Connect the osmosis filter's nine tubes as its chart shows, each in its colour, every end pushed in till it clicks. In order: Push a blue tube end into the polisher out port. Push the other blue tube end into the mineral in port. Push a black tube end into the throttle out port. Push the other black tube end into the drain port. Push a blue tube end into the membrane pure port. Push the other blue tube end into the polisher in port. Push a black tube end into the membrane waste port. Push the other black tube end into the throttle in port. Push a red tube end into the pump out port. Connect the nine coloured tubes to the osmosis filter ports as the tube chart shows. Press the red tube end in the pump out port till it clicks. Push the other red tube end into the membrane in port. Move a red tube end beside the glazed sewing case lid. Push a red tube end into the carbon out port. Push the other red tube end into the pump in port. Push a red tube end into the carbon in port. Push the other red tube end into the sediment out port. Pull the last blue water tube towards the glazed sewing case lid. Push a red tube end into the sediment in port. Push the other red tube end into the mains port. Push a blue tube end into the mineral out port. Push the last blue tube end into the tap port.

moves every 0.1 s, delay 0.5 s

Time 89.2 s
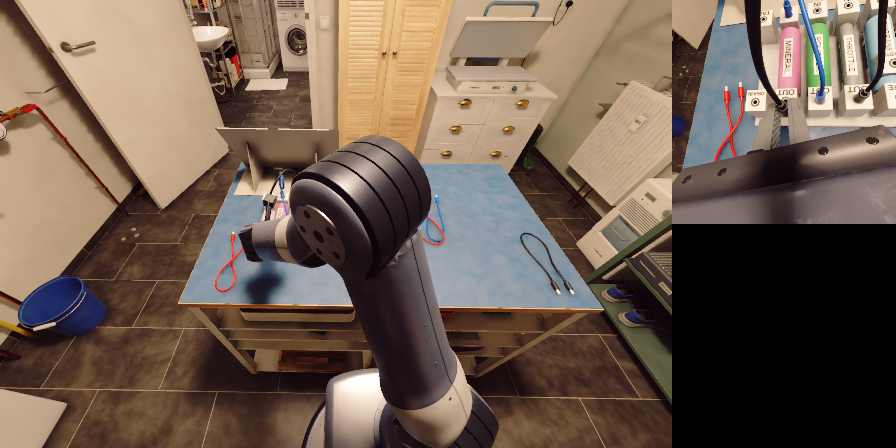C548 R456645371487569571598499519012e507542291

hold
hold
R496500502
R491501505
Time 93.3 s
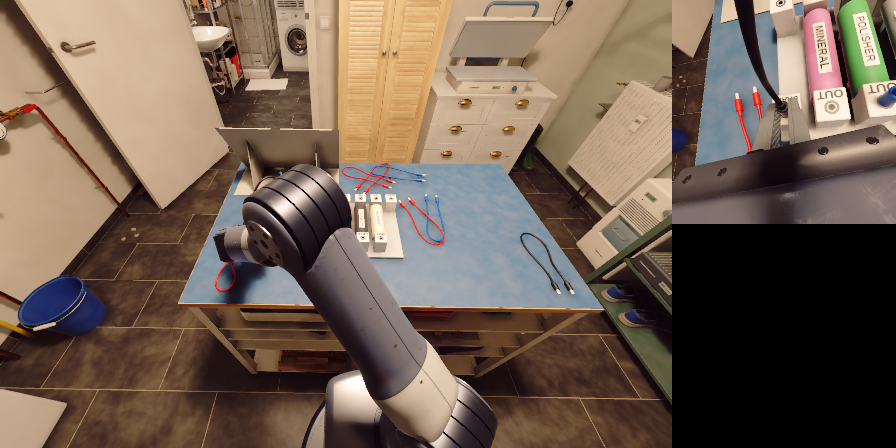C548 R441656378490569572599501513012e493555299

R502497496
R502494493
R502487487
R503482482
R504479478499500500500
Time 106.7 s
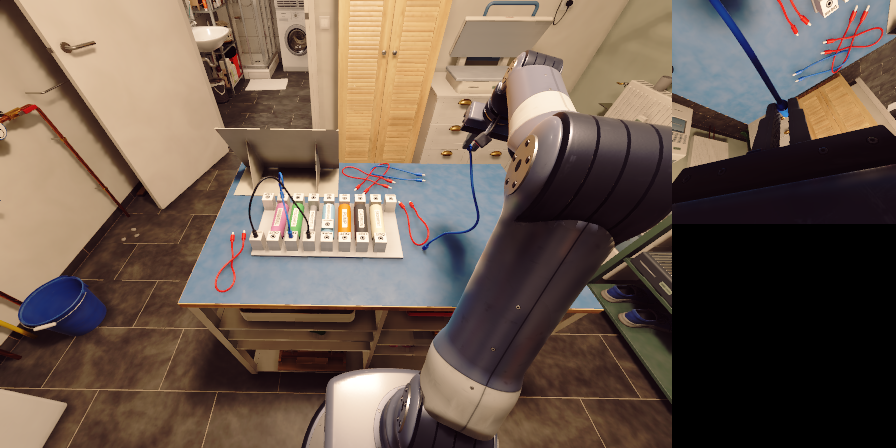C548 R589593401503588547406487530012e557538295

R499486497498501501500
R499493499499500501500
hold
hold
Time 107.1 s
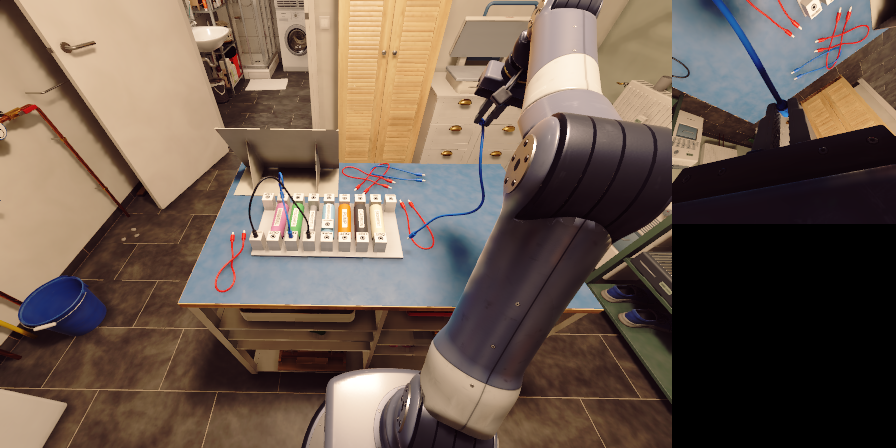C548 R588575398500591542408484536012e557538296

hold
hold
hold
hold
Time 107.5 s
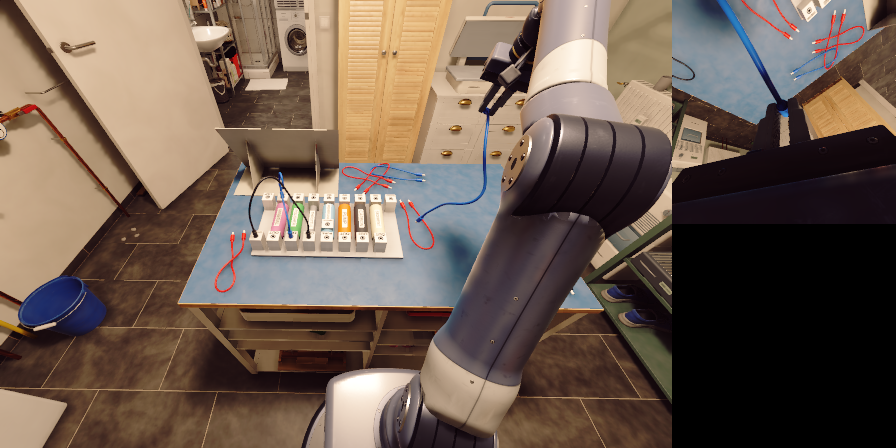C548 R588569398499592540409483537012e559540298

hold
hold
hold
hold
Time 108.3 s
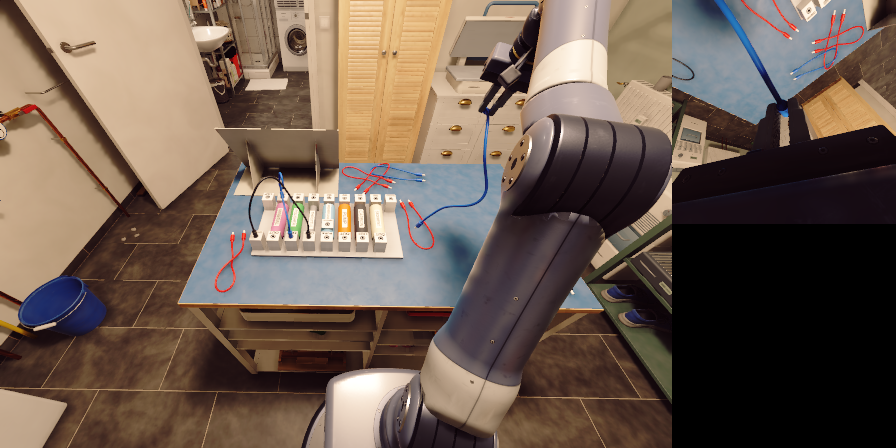C548 R588569398499592540409483537012e559540298

R484503494496504505500
R478505491493506507500
R471507488491507509500
R466508487490508510500
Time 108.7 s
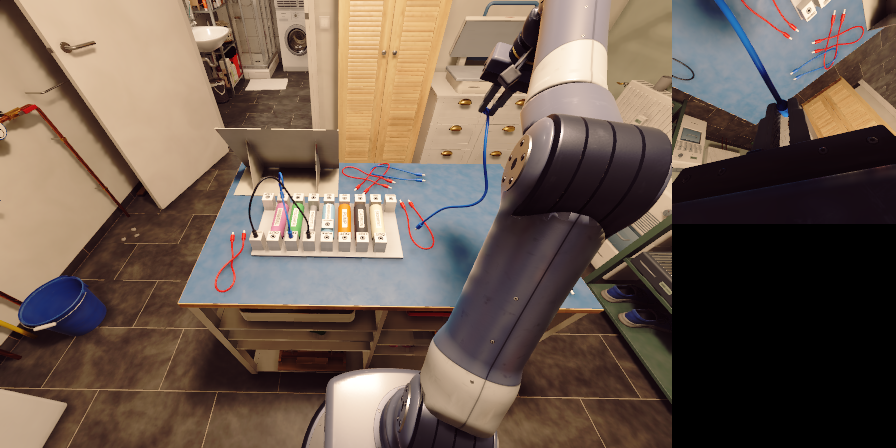C548 R588569398499592540409483538012e559540298

R463508486489509511500
R462508486489509512500
R462508486489510512500
R463508486489510512500
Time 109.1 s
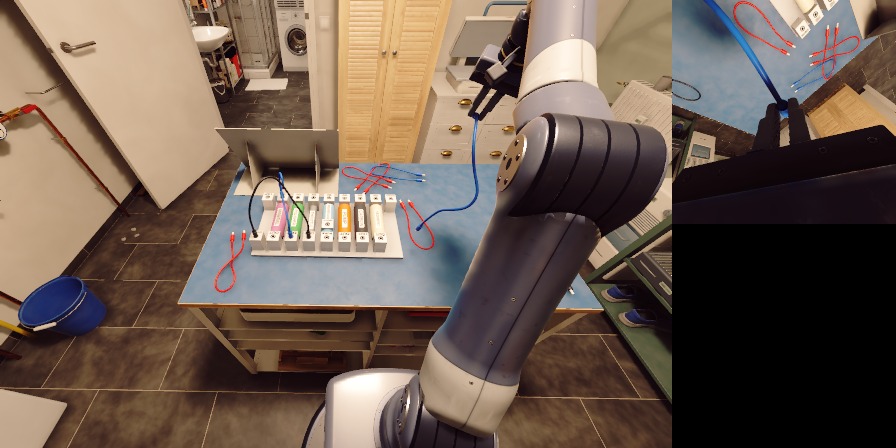C548 R580571395494594533414479546012e557539298

R462508486489509512500
R463507486489509512500
R462507486489509511500
R462507486489509511500
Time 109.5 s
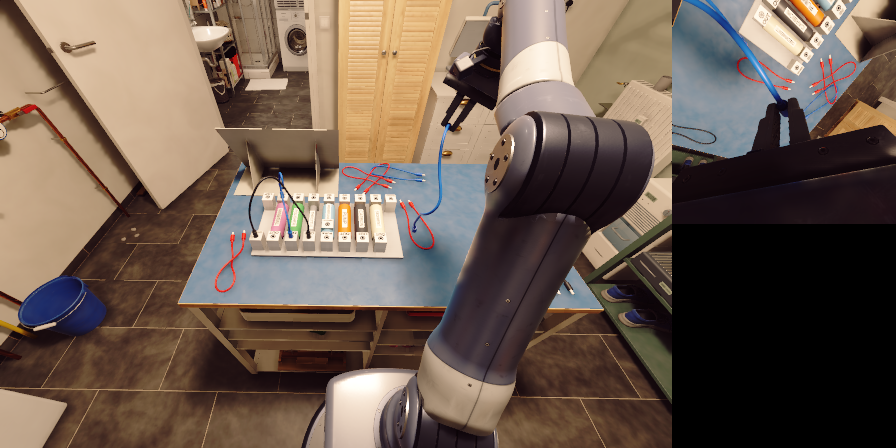C548 R564575389482596519425474561012e554539298

R462507486489510512500
R462506487489510512500
R462506487489509512500
R462506487489509512500
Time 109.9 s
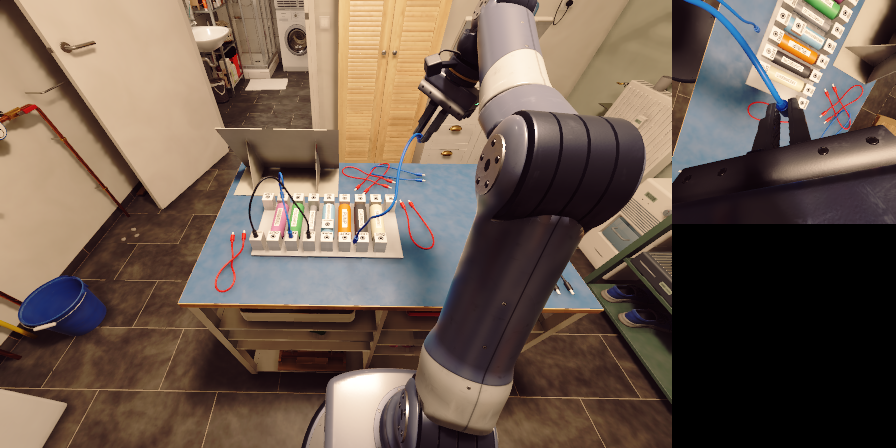C548 R547579383468594507440474575012e551538297

R462506487489510512500
R463506487489510512500
R463506488490509512500
R463505488490509512500
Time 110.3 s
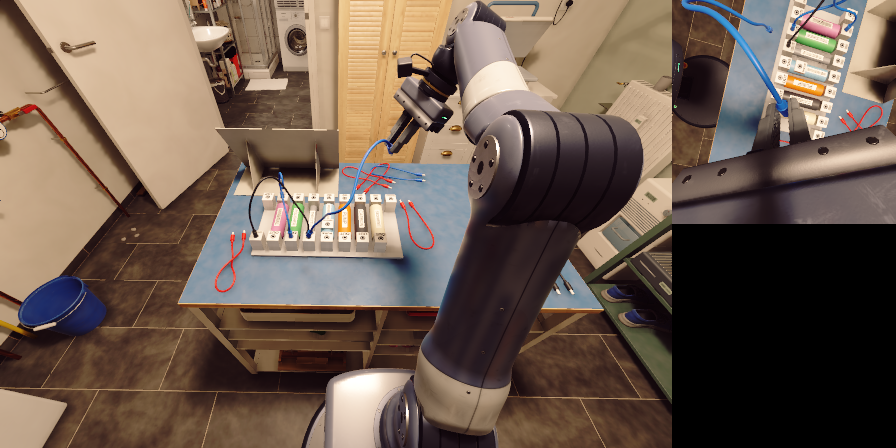C548 R530582378452588497456479587012e548537295

R466504489490509511500
R473504491491507509500
R481503493494505506500
R488501495497503504500
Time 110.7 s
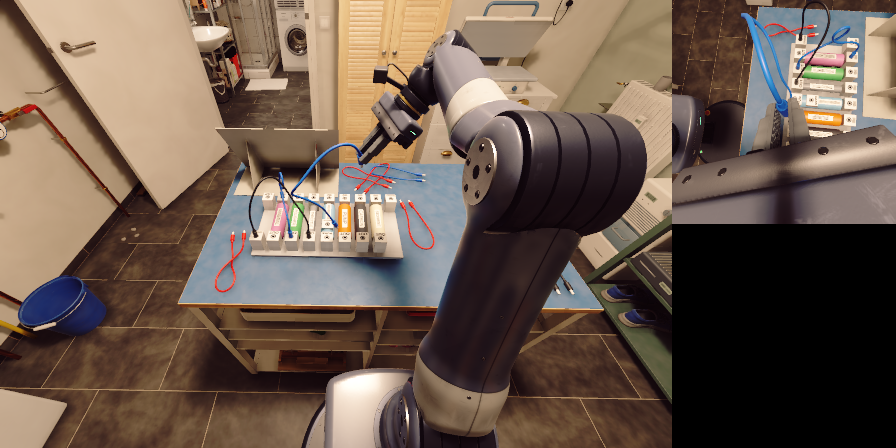C548 R514585372437577491472488595012e545535293

R495499497499502502500
hold
hold
hold
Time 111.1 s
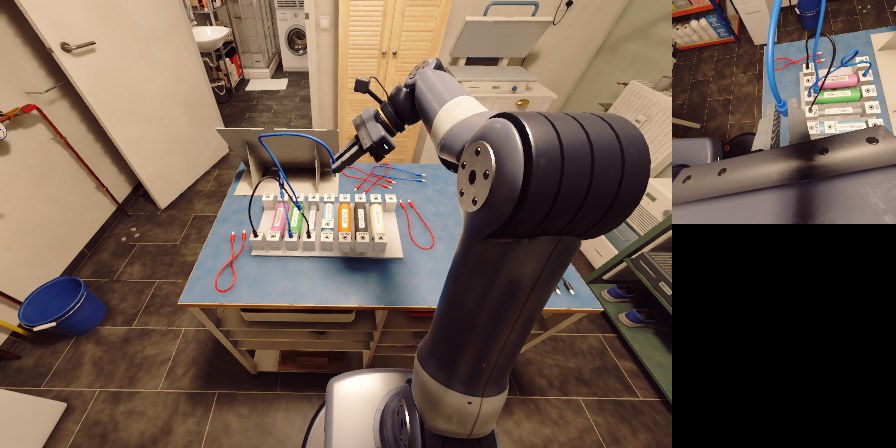C548 R500588368426566489485499599012e543535291

hold
hold
R501500500
hold
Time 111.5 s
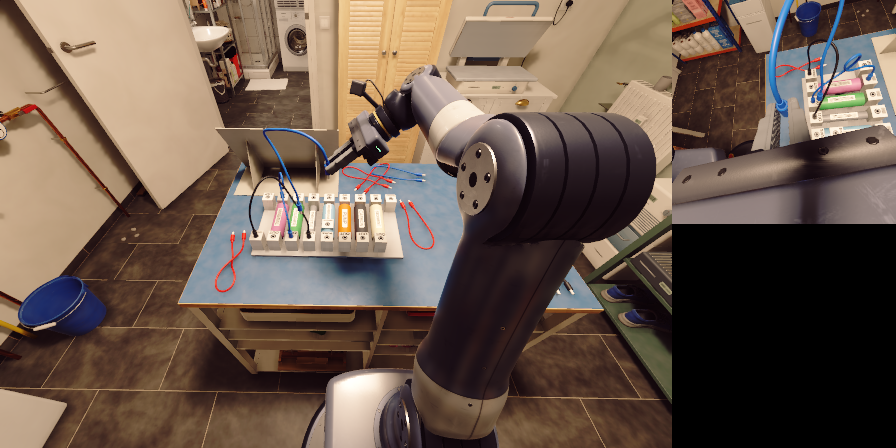C548 R498588367424564490487501599012e543534290

hold
hold
hold
hold
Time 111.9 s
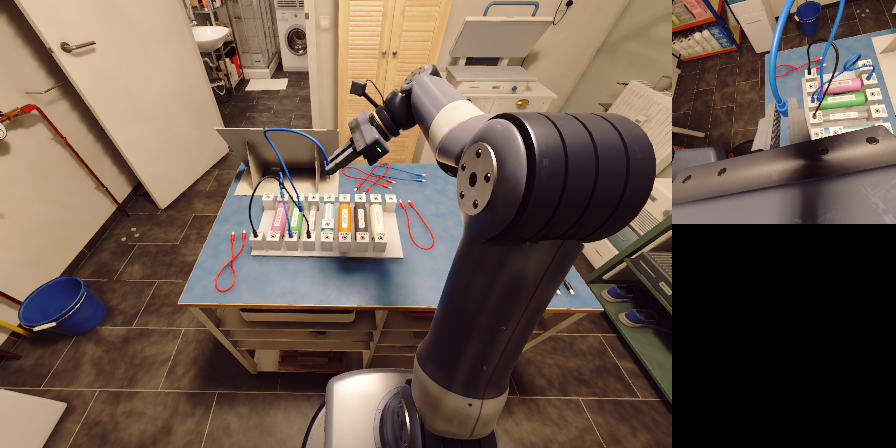C548 R498588367424564490487501599012e543534290

hold
R501500499
hold
hold
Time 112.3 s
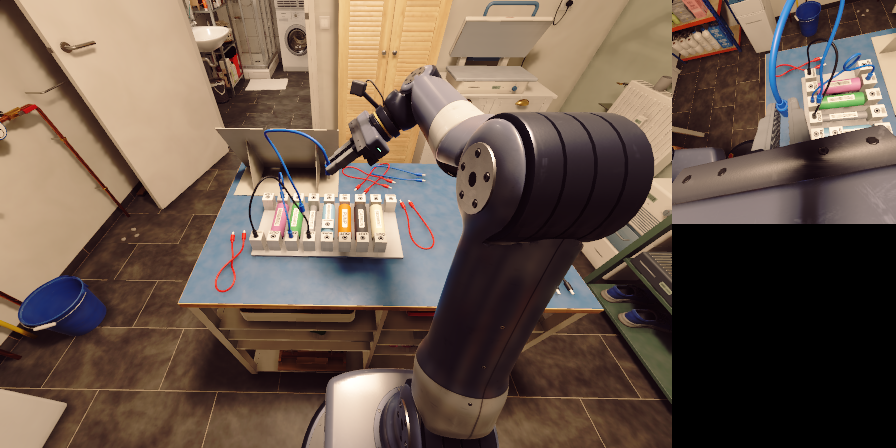C548 R498588367424564490487501599012e543534290

hold
hold
hold
hold
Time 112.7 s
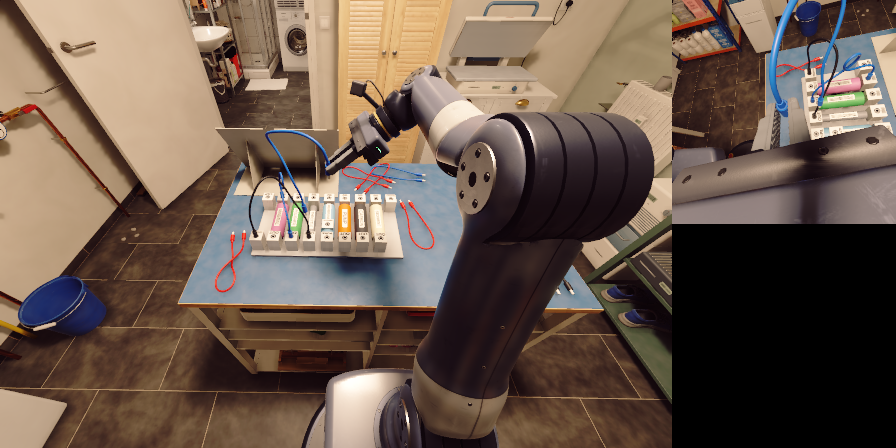C548 R498588367424564490487501599012e543534290

hold
hold
hold
hold
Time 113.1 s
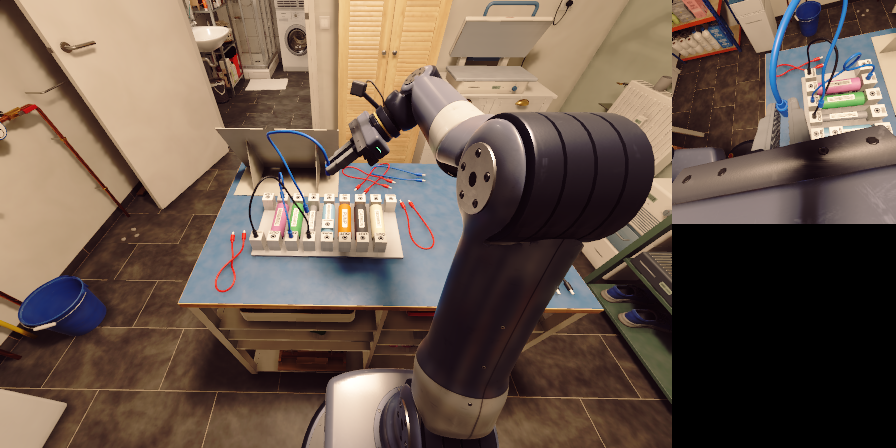C548 R498588367424564490487501599012e543534290

hold
hold
hold
hold
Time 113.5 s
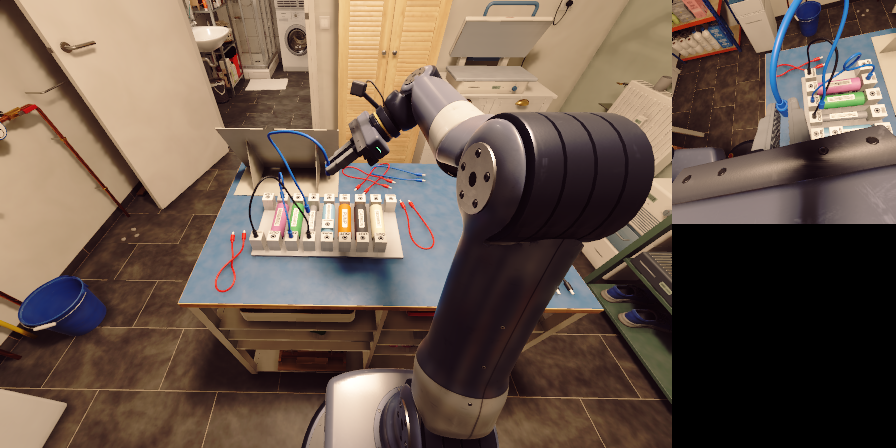C548 R498588367424564490487501599012e543534290

hold
hold
hold
hold
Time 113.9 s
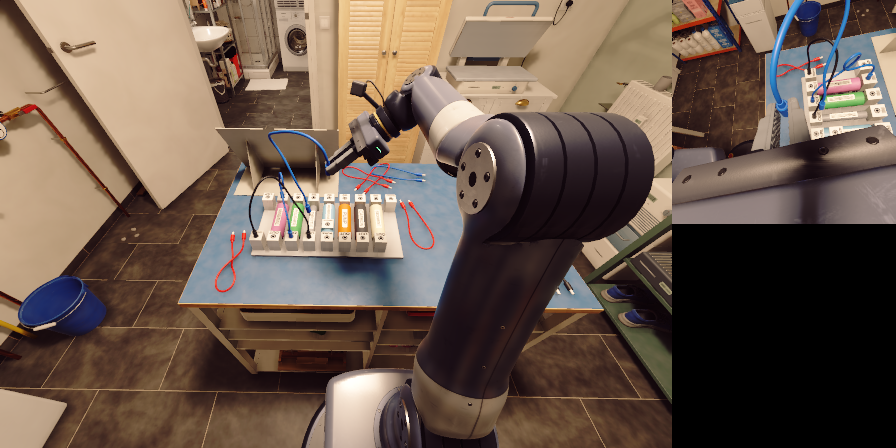C548 R498588367424564490487501599012e543534290

hold
hold
hold
hold
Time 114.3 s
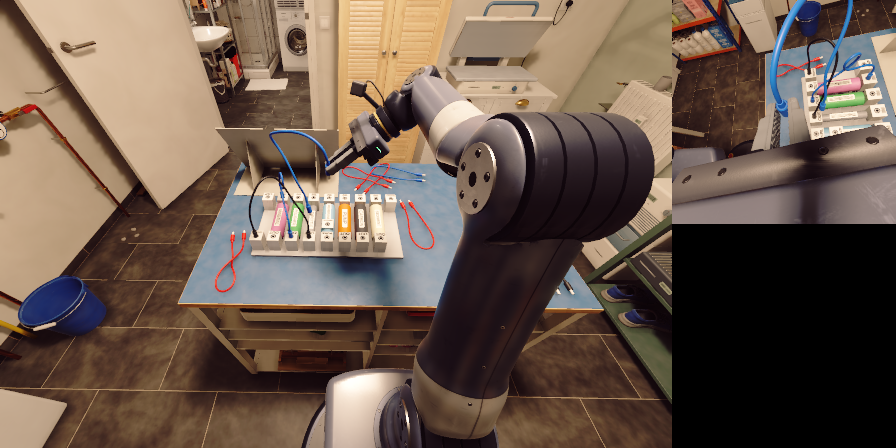C548 R498588367424564490487501599012e543534290

R500499498500502501500
R499499497500504502500
R497498496501508502500
R495498495501512503500
R494498493501515504500
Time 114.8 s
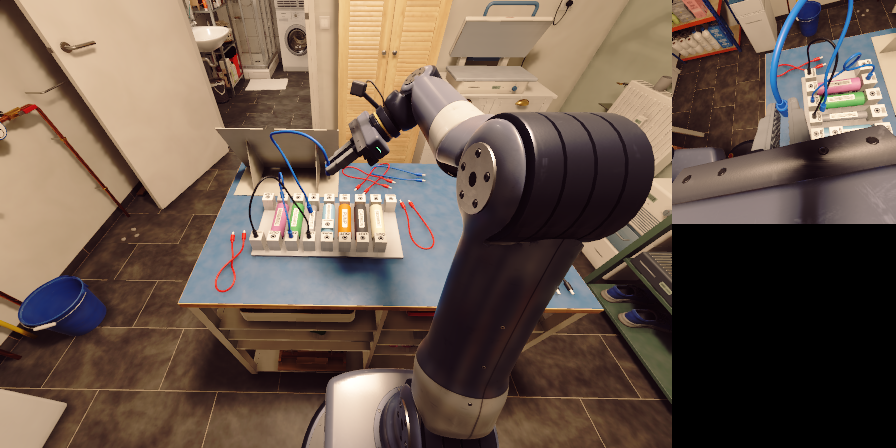C548 R498588367424564490487501599012e543534290

R494499492501516505500
R494499492501517505500
R494500492500518506500
R495500492500518506500
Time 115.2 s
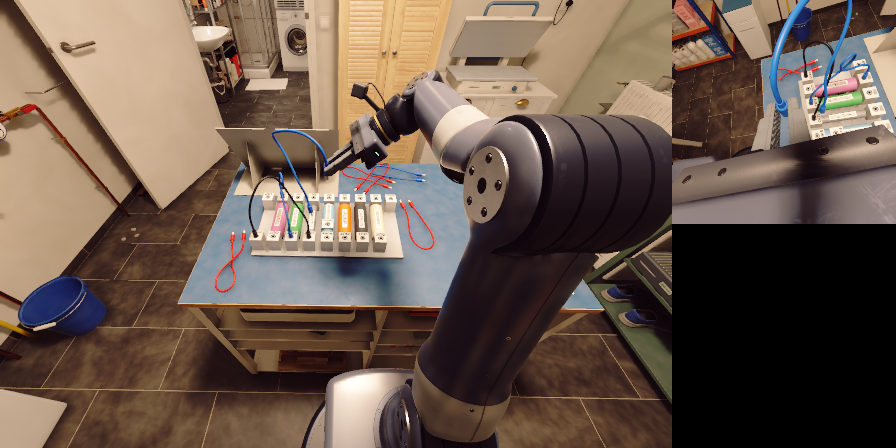C548 R497588366422562497496500600012e543533286

R495501492500518505500
R495501492500517505500
R495502492500517506500
R495503491499517506500
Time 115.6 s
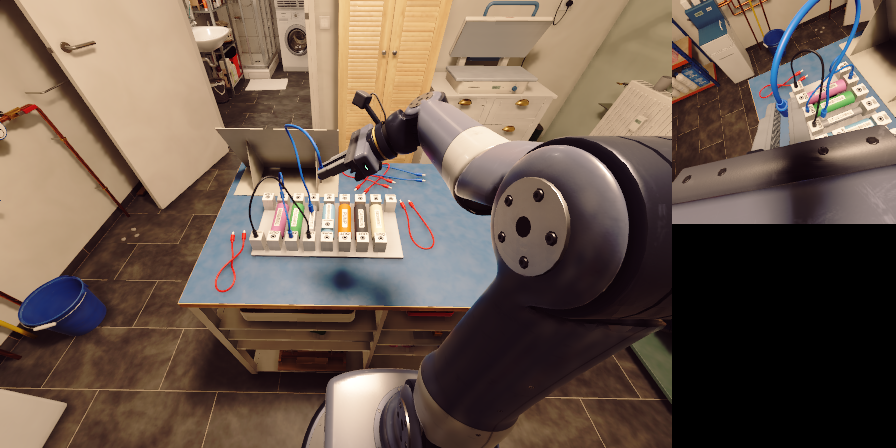C548 R494588363419556518521500598012e542530273

R495504491499518506500
R495505491499518507500
R495507491498517507500
R496509490497516506500
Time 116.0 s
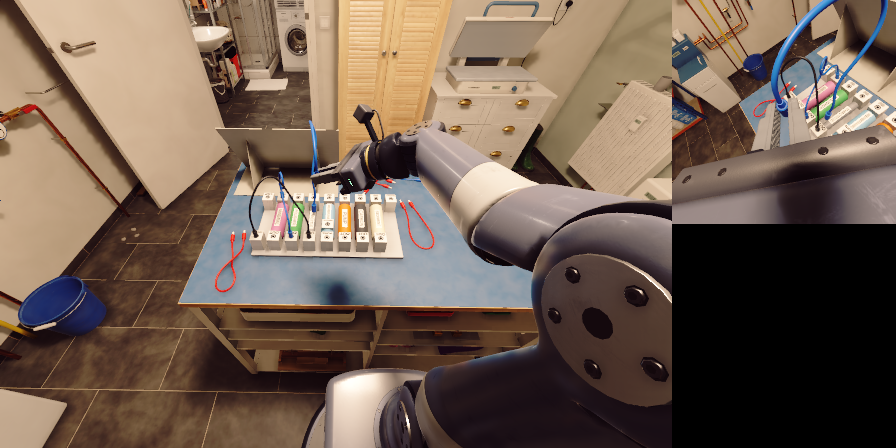C548 R492588360423550539546503589012e542529260

R496511490496517506500
R496513491495517506500
R497516491495516505500
R498520492494516504500
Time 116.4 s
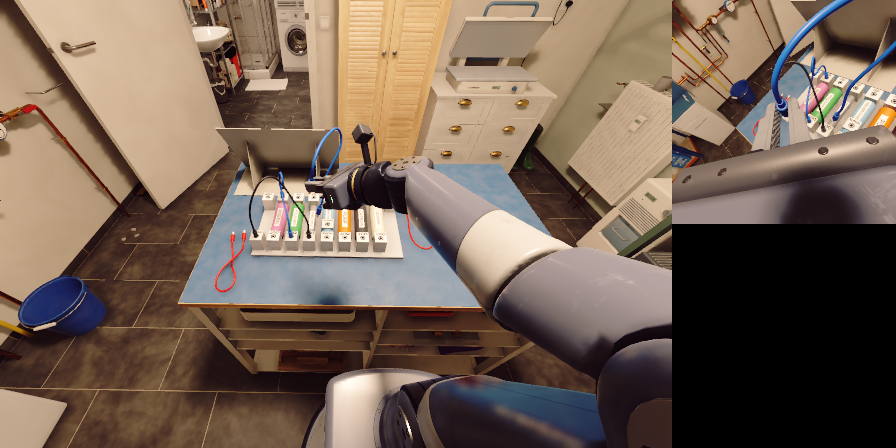C548 R489591356431544558568510573012e544529248

R498523493493517503500
R499527493493517501500
R500531494492516498500
R502533496492516496500
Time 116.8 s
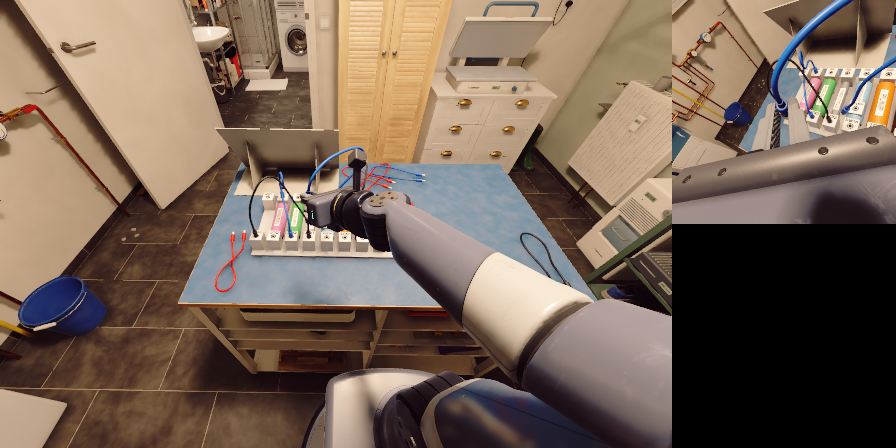C548 R487596352444543571582521553012e548530242

R503536498492516495500
R503536499493515493500
R503535501494515492500
R504535504494515491500
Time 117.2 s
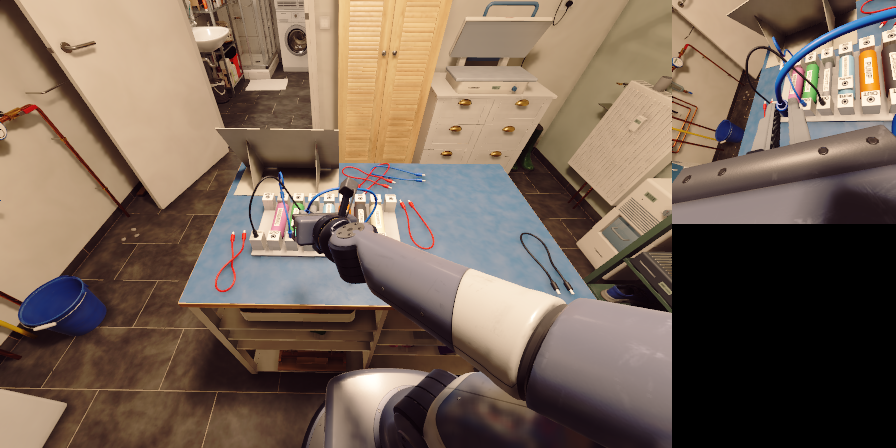C548 R487607349462549578592527528012e551530246

R504534507495515490500
R503531512497515491500
R502528518498515492500
R501524525499513494500
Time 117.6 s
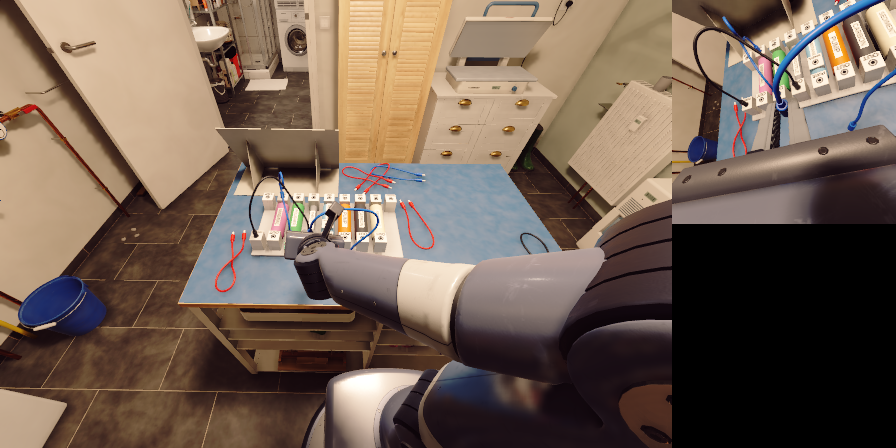C548 R488622348485560579598520503012e543529258

R500521529500512496500
R500517528501509498500
R500514524501506500500
R501510516500503500500
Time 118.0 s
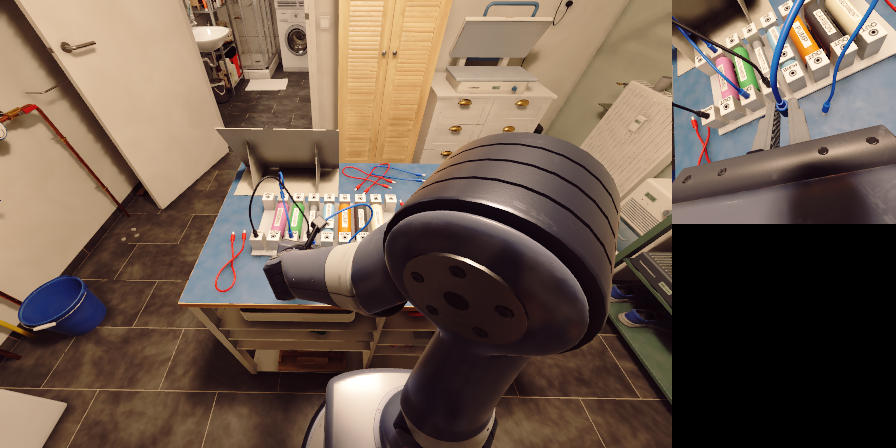C548 R489637352512565575598506479012e526531272

R500507508
R500503502500500500500
R501500500
hold
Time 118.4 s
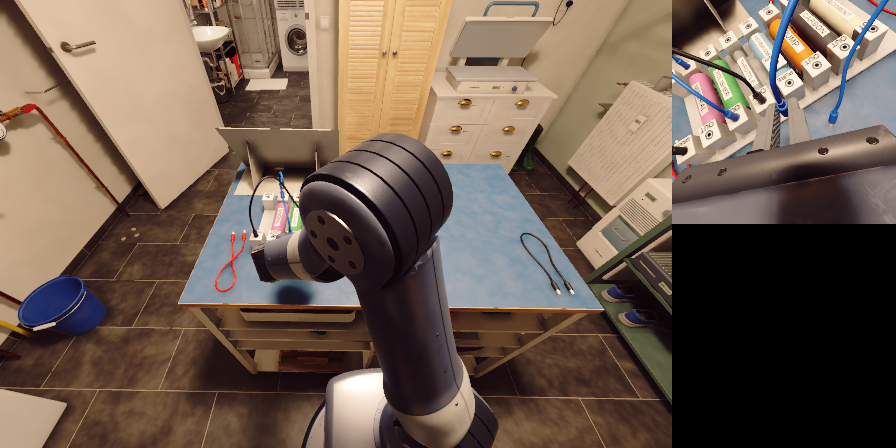C548 R489645363528564572593501464012e511539286

hold
hold
hold
hold
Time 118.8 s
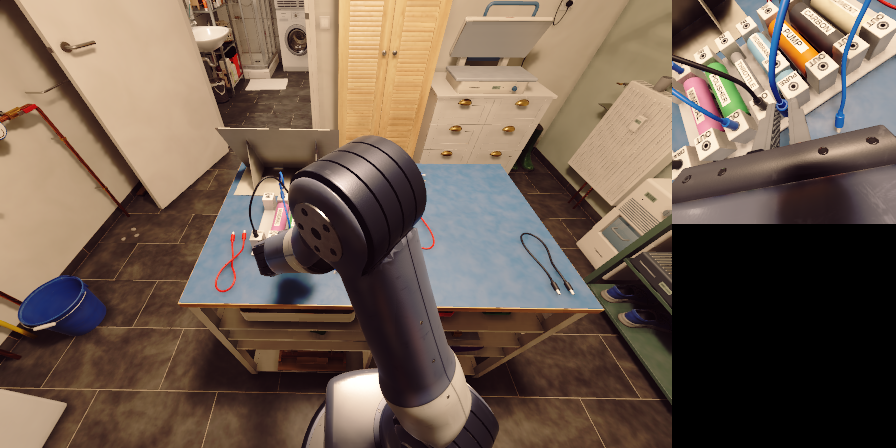C548 R488648367529564571592500462012e508542291

hold
hold
hold
hold
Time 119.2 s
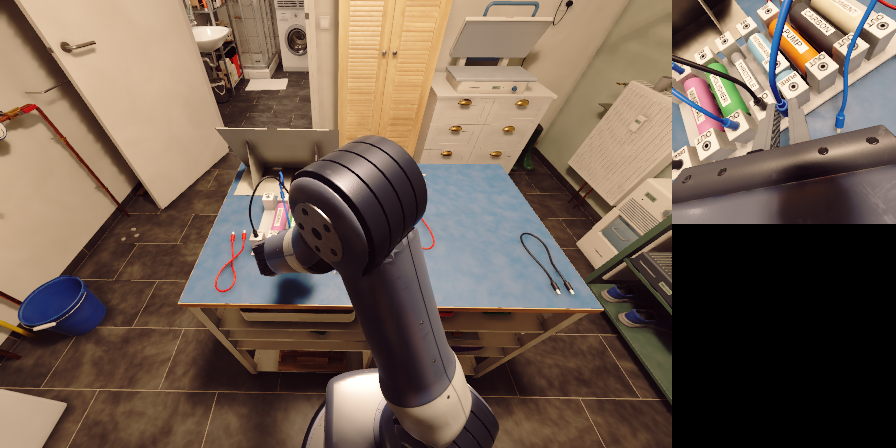C548 R488648367529564571592500462012e508542291

hold
hold
hold
hold
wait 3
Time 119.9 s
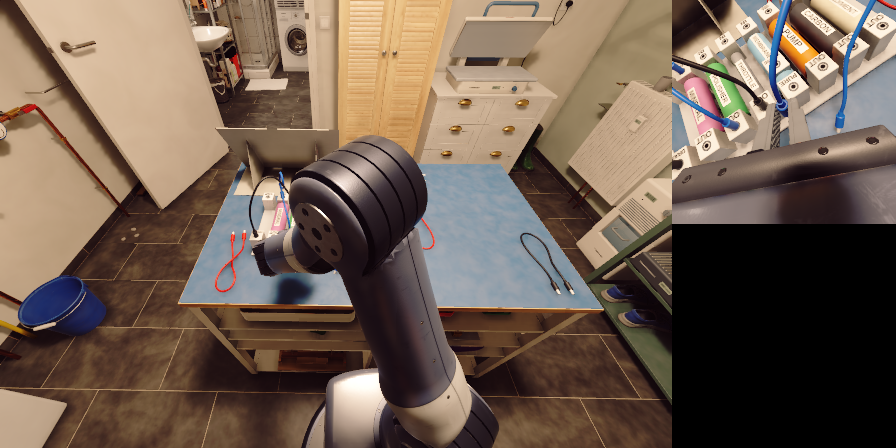C548 R488648367529564571592500462012e508542291

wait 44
R505500504
R509501509
R512502514501501500500
R515503517
R515504518501500499500
R513504515
R508504509
R504504503
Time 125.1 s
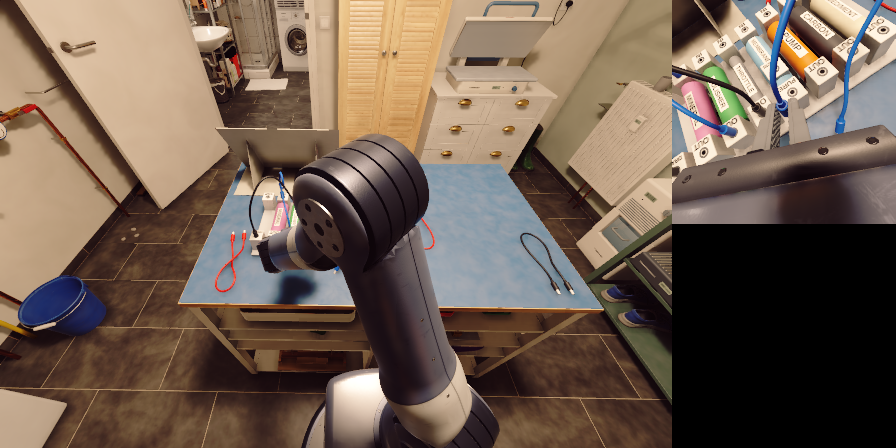C548 R491649370529564571592501462012e509542292

R502503500
hold
hold
hold
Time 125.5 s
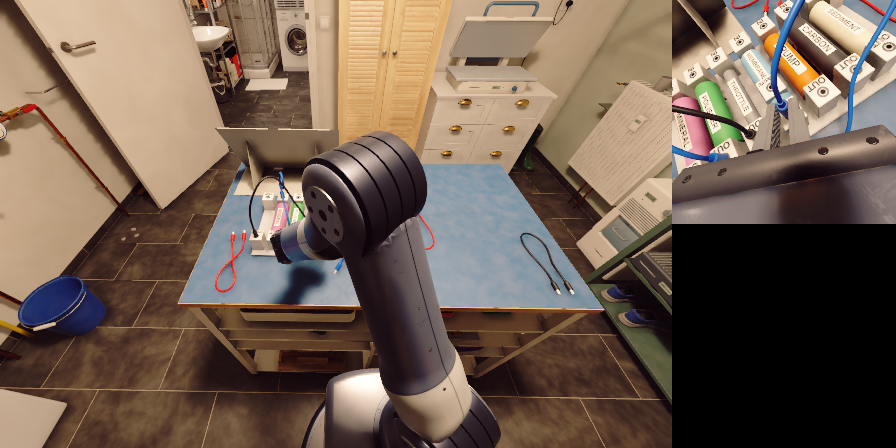C548 R496651377530563572592500461012e510544297

R501500499
R501502500
R501504500
R501505499
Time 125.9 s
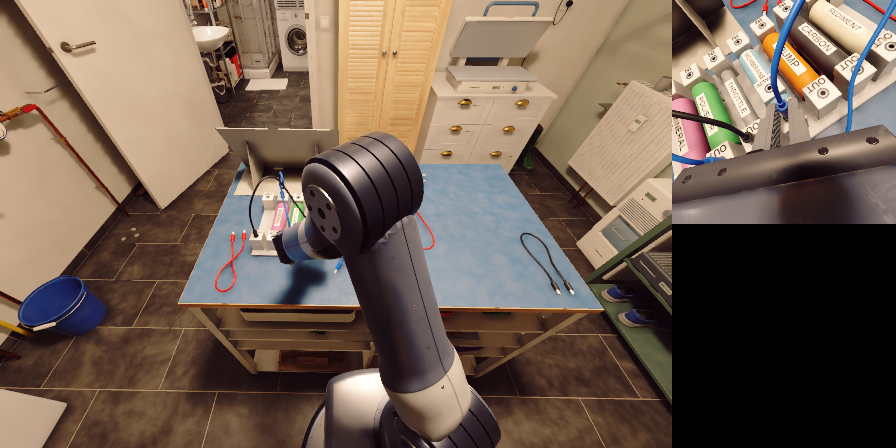C548 R496652377530563572592500461012e510545299

R501506499
R502507500
R502508500
R502507500
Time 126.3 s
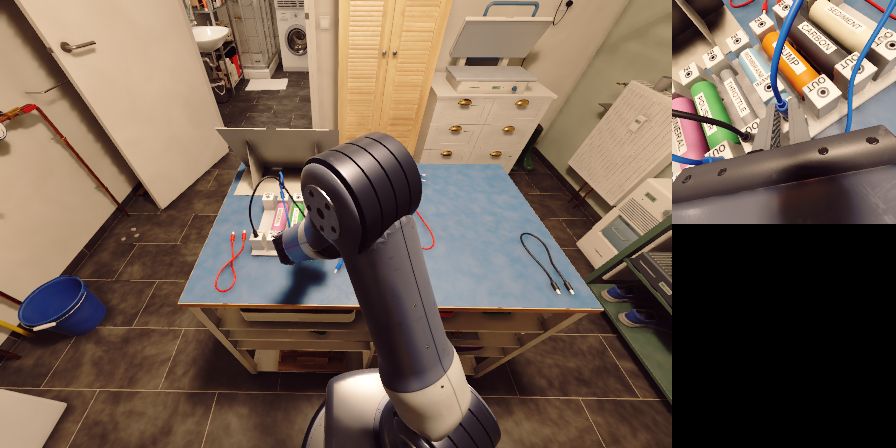C548 R496653377530563572592500461012e510545299

R502509500
R502511500
R502511500
R502511500
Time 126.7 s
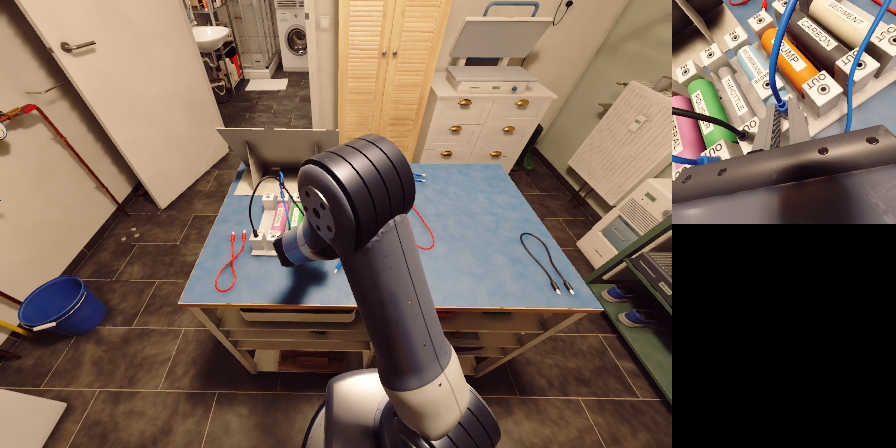C548 R496654377530562572592500462012e509546300

R502514500
R501500500498500501500
hold
hold
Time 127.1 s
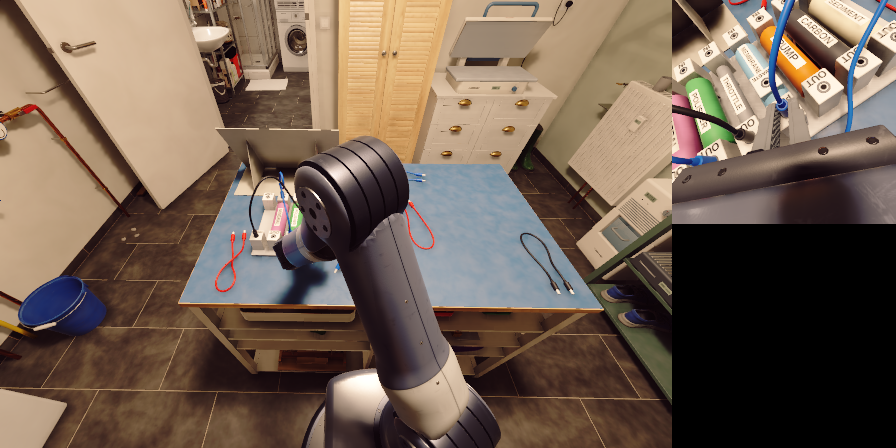C548 R496656377530561573592501461012e507547302

R501500500
hold
hold
R501500500499500501512
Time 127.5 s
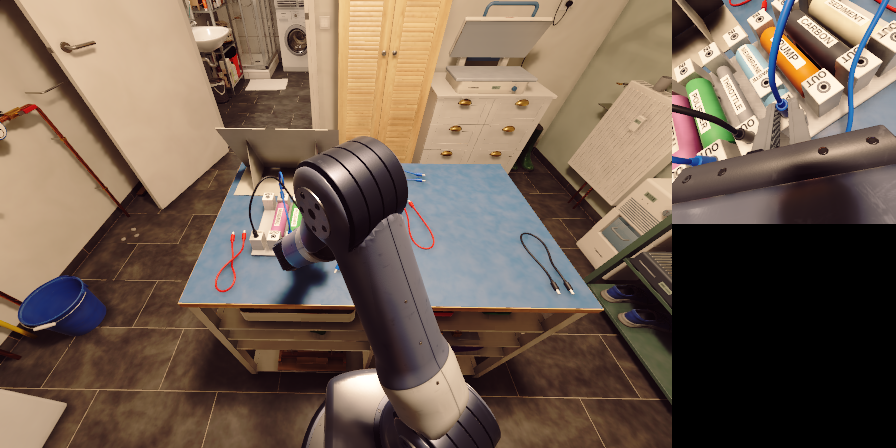C548 R496656377530562573592500461012e507547301

hold
hold
hold
R501498498
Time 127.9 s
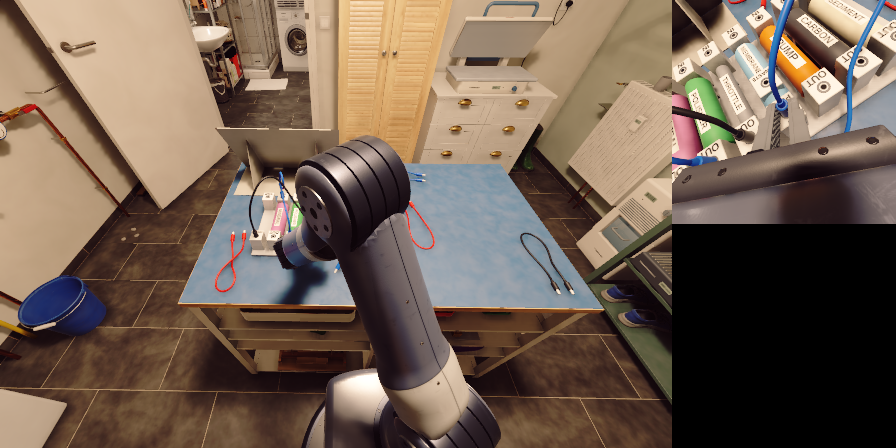C548 R496656377530562572592501461012e508547301

R500496495
R497492490
R495487484
R493484480
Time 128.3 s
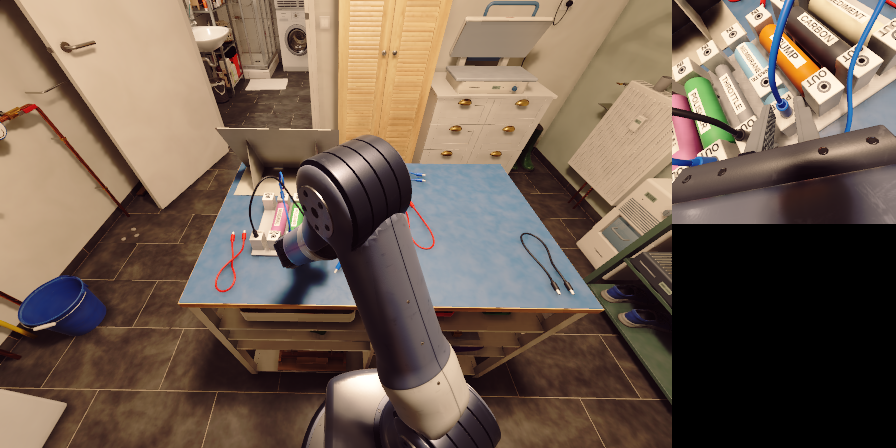C548 R496656377530563572592501461024e508547301

R491484476
R489486473
R489490471
R491494475
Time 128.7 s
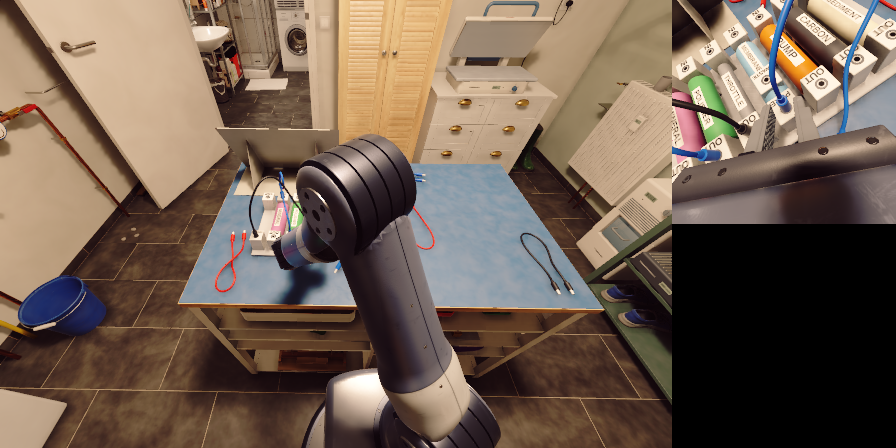C548 R495654374529563572592501461024e508545299

R493498482
R497500489
hold
hold
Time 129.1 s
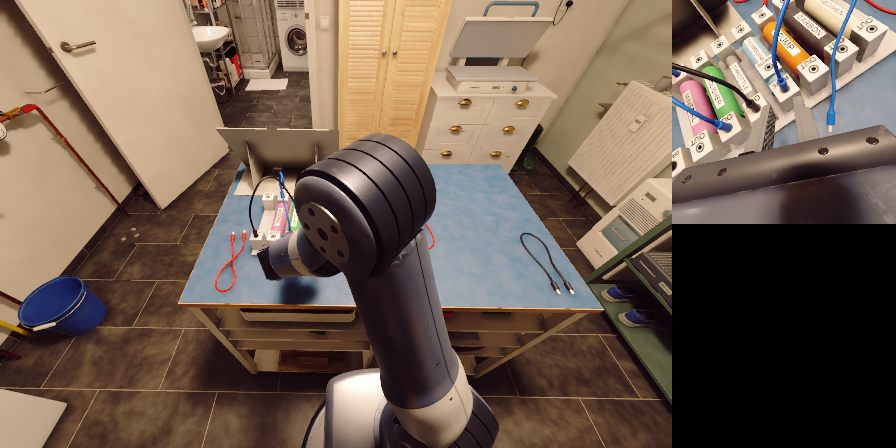C548 R491647364529563572592501462024e510541290

hold
hold
R499495496500498501500
R497490492500496502500
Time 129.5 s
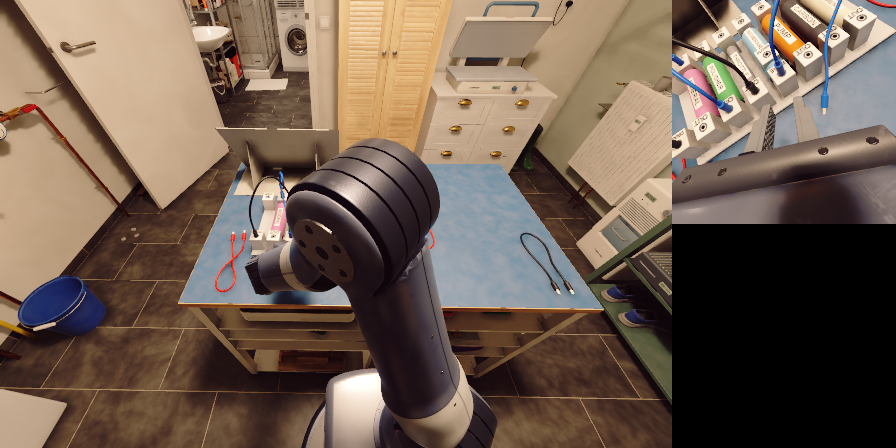C548 R488647357530563572592501461024e509539286

R494483487501493504500
R493477482501491507500
R494471478501488509500
R497470476501486509500
R506475479500486509500
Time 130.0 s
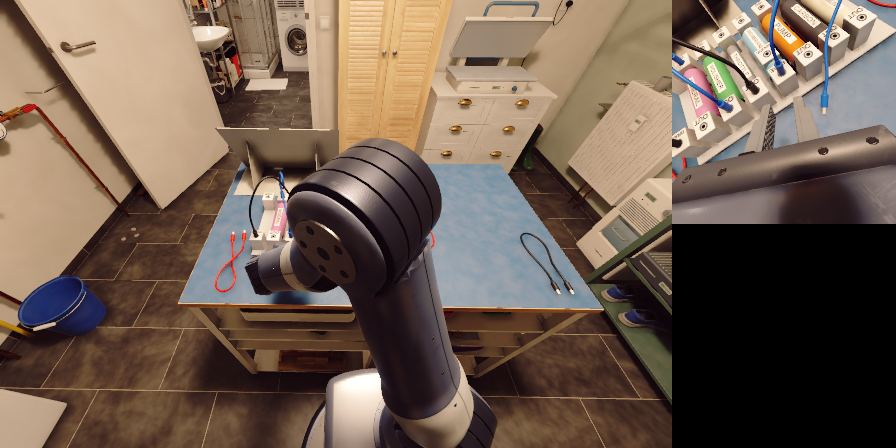C548 R488646356529563572593501462024e510539284

R515483484498487509500
R525497492496489508500
R530509498494490507500
R529519503492490506500
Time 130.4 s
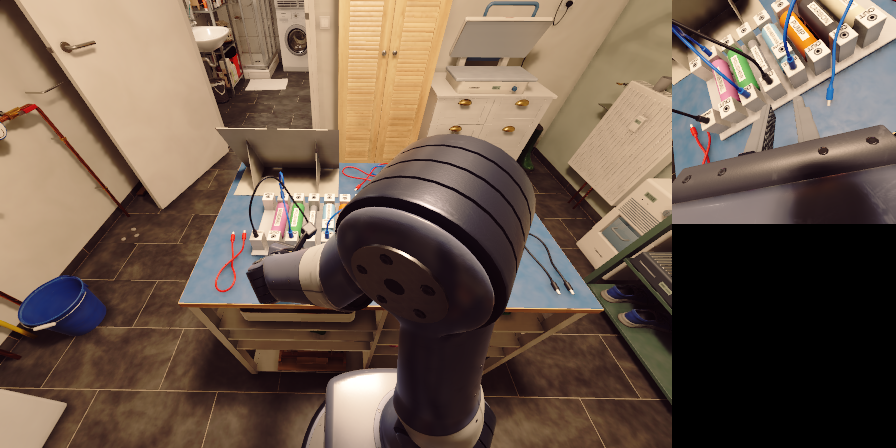C548 R485636349513564576596510475024e521532274

R527524506490491506500
R523527507489492506500
R519528508489493507500
R517528508489493509500
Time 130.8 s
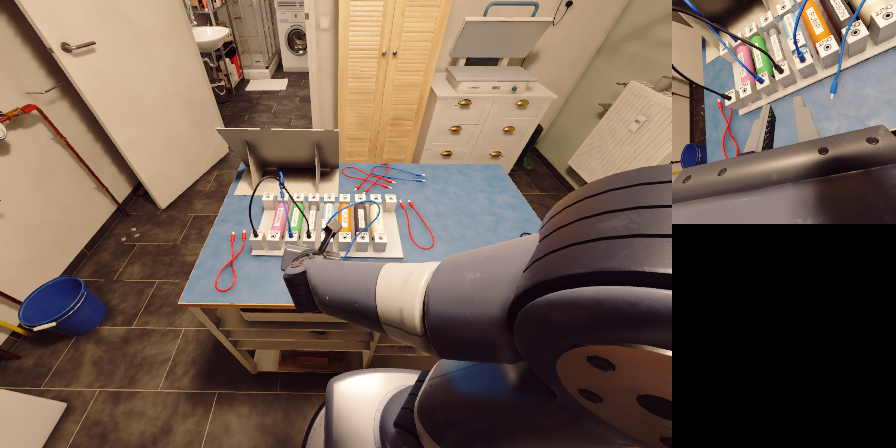C548 R490630342489566574597523494024e540529261

R516527509490493510500
R514526510491493512500
R512525509491494513500
R510526510491494514500
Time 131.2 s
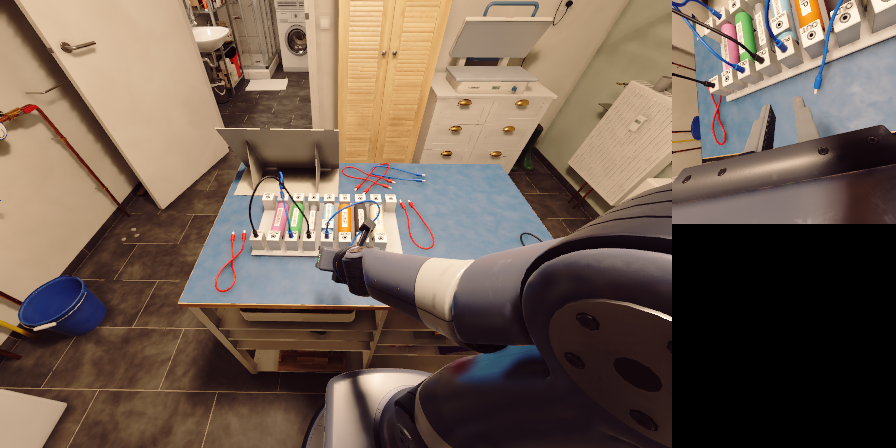C548 R502639344473574561595532503024e540529262

R508526510493494514500
R505524509495495512500
R502520508496496509500
R500514506497497506500
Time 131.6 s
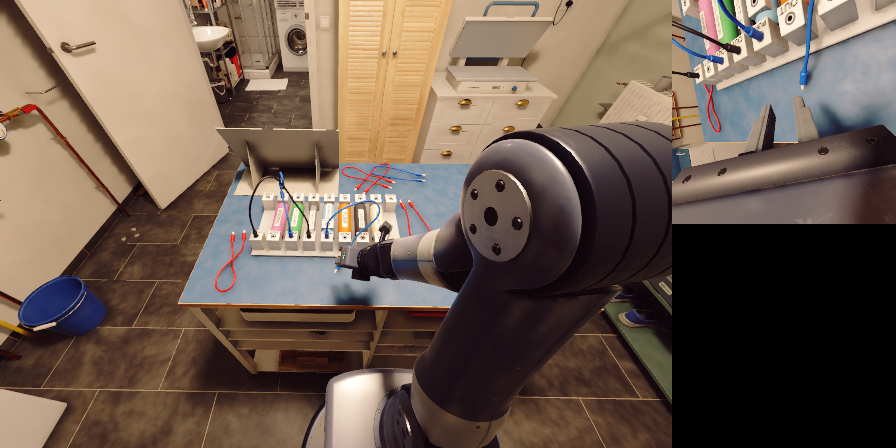C548 R508651348455577546588547507024e540532281

R500509504498498503500
R500504501
R500501500500500501500
hold
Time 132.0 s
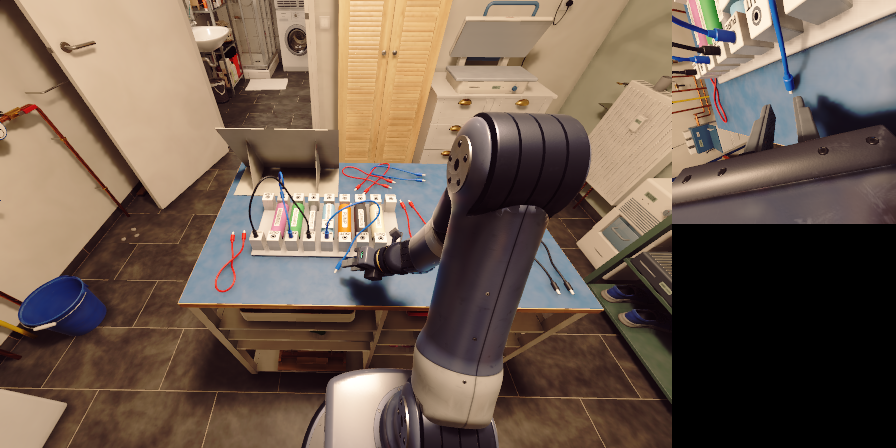C548 R511663352437570533576565507024e546541305

hold
hold
hold
hold
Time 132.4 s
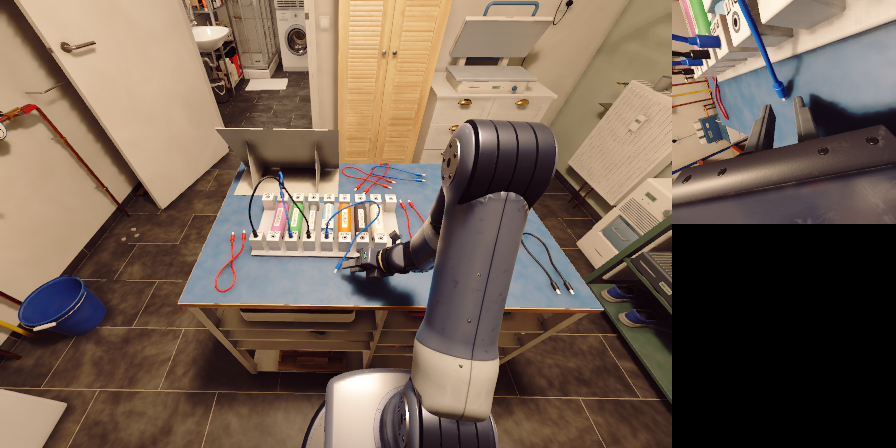C548 R511667354432567528572569507024e549547312

hold
R500499499
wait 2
R497502502
R494504504501501500500
R491507506
R490508508501501500500
R491507509
R493505507
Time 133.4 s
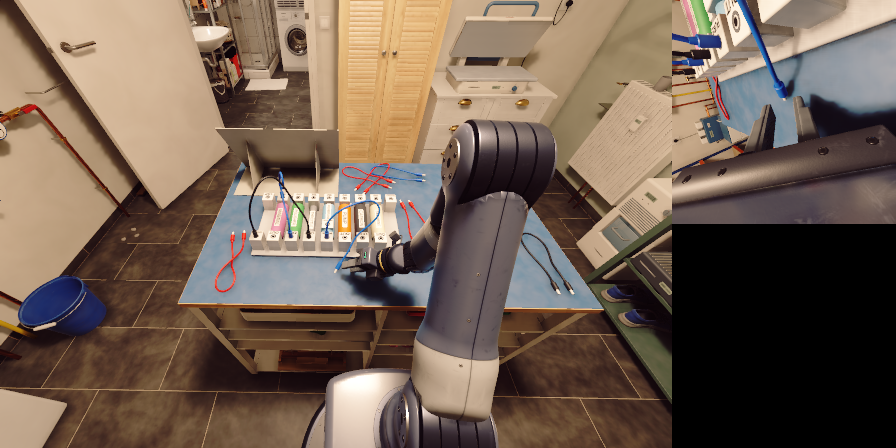C548 R511667354431567528571570507024e549547313

R496504505
R497502503
R499501502
R499501501500500500475
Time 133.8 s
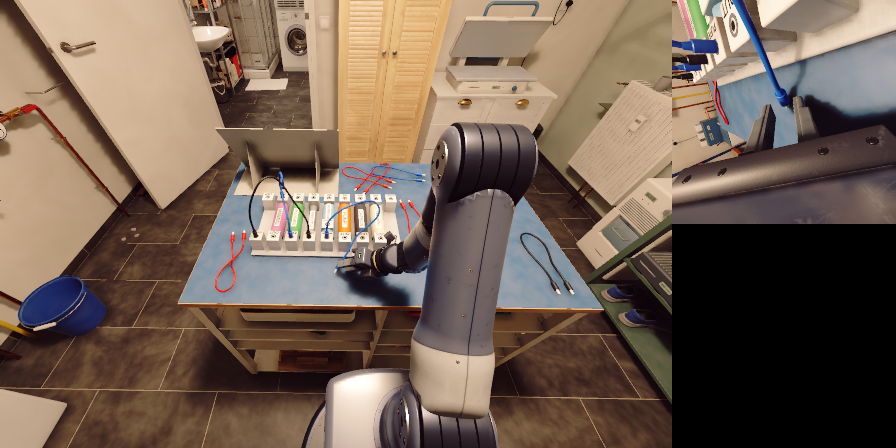C548 R507670357432567530571570507024e546549316

hold
hold
hold
hold
